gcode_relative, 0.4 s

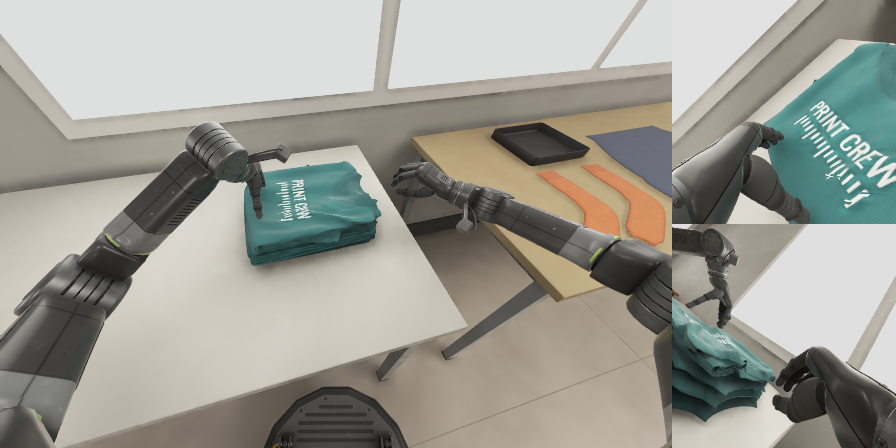R 635 -174 896, 45 64 -62, 35 51 79, 11, tips 15 34 125, 21 60 125, 4 60 126, -13 61 122, -28 63 109. L 579 194 908, 0 -1 -100, -98 -18 0, 96, tips 15 12 123, 21 -106 124, 4 -106 125, -13 -107 122, -28 -104 102. Base. Head 0 42. Camera 130 -1 1309, 67 0 -75, 0 -100 0

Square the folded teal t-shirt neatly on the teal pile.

T1 G91 G1 X0.0 Y0.0 Z0.0 A0.0 B0.0 C0.0 S11.7
T2 G91 G1 X0.1 Y0.3 Z-18.8
